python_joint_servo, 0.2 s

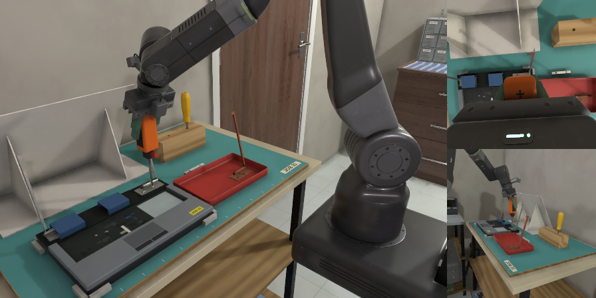R joints -36 29 94 -22 39 51, 551 213 1003, 40 -1 -92, 0 -100 0, 42. Torso joints 449. Base. Camera -119 666 1325, 60 -67 -43, -75 -67 -1
arm.servo_j([-0.622, 0.510, 1.646, -0.379, 0.687, 0.883])
arm.gripper.move(0.042)
torso.move(0.449)
base.move(0.000, 0.000, 0.000)

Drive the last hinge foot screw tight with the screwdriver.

arm.servo_j([-0.620, 0.521, 1.651, -0.376, 0.677, 0.885])
arm.gripper.move(0.032)
